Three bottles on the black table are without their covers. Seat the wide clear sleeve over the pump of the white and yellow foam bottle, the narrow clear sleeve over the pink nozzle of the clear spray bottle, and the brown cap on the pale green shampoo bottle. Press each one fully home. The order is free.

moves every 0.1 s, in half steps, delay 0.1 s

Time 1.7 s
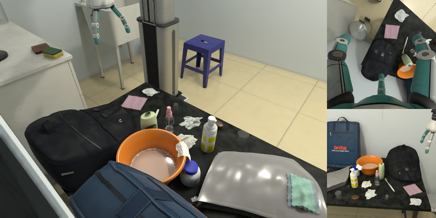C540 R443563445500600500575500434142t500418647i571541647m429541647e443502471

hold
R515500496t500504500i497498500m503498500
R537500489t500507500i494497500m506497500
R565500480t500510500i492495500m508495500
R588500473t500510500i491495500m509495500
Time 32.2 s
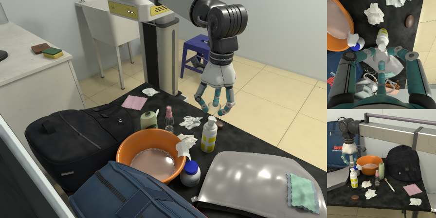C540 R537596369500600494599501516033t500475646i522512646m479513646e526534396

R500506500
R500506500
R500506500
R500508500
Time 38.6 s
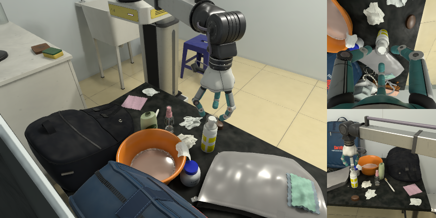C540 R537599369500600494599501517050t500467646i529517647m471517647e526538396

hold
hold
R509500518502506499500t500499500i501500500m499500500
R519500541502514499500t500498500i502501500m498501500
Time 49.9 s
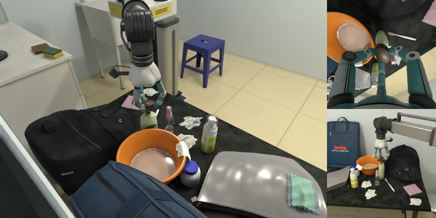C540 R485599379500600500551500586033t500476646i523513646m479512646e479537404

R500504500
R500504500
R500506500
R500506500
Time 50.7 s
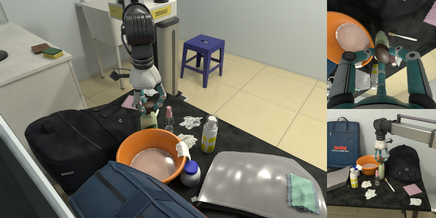C540 R485601379500600500551500586033t500476646i523513646m479512646e479539404

R498510501
R500510500
R500510500
R500510500
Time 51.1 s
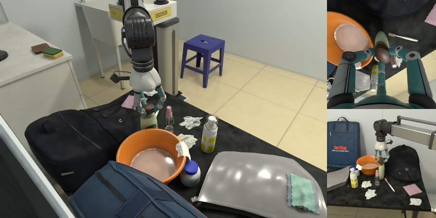C540 R485603379500600500551500586033t500476646i523513646m479512646e479541404

R500512500
R500512500
R500510500t501514494m519492492
R500510500
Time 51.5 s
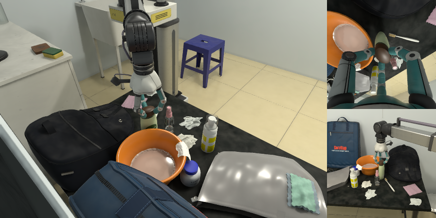C540 R485606379500600500551500586033t500476646i523513646m479512646e479544404

R500510500
R500510500
R500508500t501515494i479488489m519491491
R500500500t501517493i476487488m521490490
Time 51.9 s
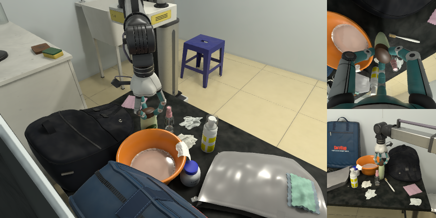C540 R485607379500600500551500586033t500476646i523513646m480513646e479546404

Rt501516493i477487488
Rm521487489
Rm521487488
hold
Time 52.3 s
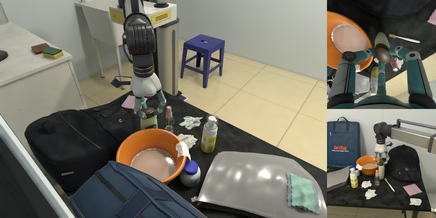C540 R485607379500600500551500586033t500476646i523513646m479512646e479546404

Rt500513494i482490491m517491491
Rt500505498i493496497m507496497
Rt500499500i500500501m500500501
R500500500500498500500i501500500m499500500
hold
Rt500500499i500500499m500500499
Rt500498500i502501500m498501500
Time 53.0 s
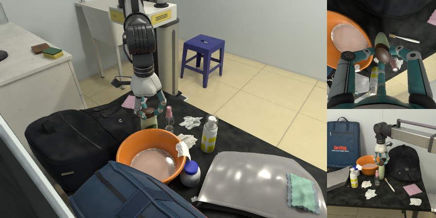C540 R485607379500600500550500587037t500474646i525514647m478512647e479546404

Rt500493500i505503500m493504500
Rt500492501i506504500m492505500
Rt500495500i504503500m495503500
Rt500498500i501501500
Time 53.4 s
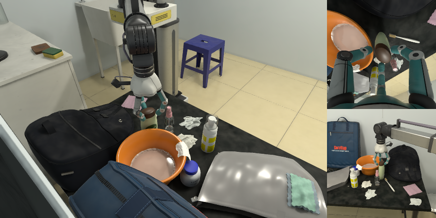C540 R485607379500600500550500587051t500467646i530517646m471516646e479546404

hold
R500496500
R500486500e500486500
R500470500e500470500
R500454500e500458500
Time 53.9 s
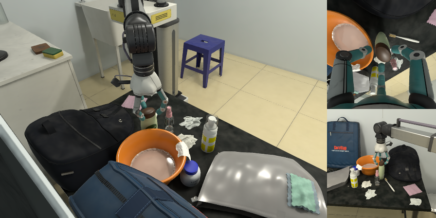C540 R485606379500600500550500587052t500466646i530517646m470517646e479545404

R500440500e500452500
R500438500e500452500
R500440500e500452500
R500438500e500452500
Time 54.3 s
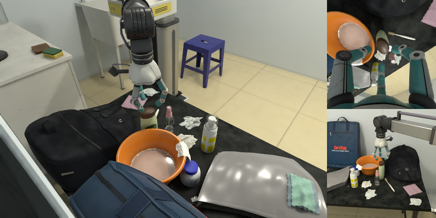C540 R485596379500600500550500587052t500466646i530517646m470517646e479535404

R500440500e500452500
R498440501e500452500
R498446501e498452501
R500460500e500462500
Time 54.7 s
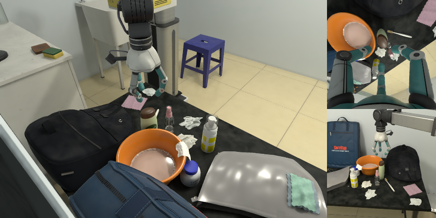C540 R485586379500600500550500587052t500466646i530517646m470517646e479525404

hold
hold
hold
hold
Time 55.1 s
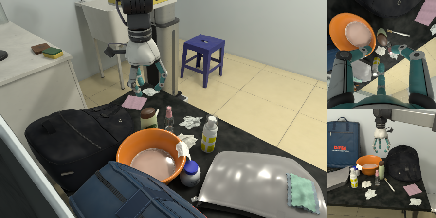C540 R485582379500600500550500587052t500466646i530517646m470517646e479520404

hold
hold
hold
hold
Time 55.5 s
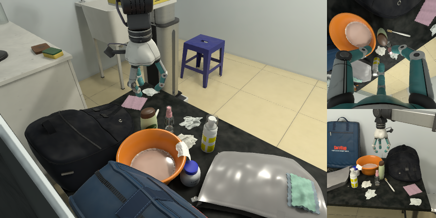C540 R485582379500600500550500587052t500466646i530517646m470517646e480521404

hold
hold
hold
hold
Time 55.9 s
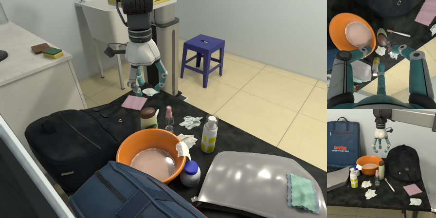C540 R485582379500600500550500587052t500466646i530517646m470517646e479521404

done
